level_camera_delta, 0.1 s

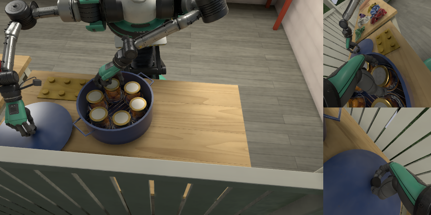R -529 812 482, 0 100 1, 22 1 -98, 27, tips 15 26 123, 24 67 125, 6 68 125, -10 40 63, -21 39 56. L -211 742 676, 1 100 0, 99 -1 12, 83, tips 15 2 124, 24 -96 126, 6 -96 125, -10 -41 65, -22 -40 58. Base. Camera 854, 2 81 59, 100 -2 0

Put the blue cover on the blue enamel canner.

R505462501500496500484t504539482i498477492m499479491r500500497l500500498 L511475501500500500501t500500500i500500500m500500500r500500500l500500501 B500500500
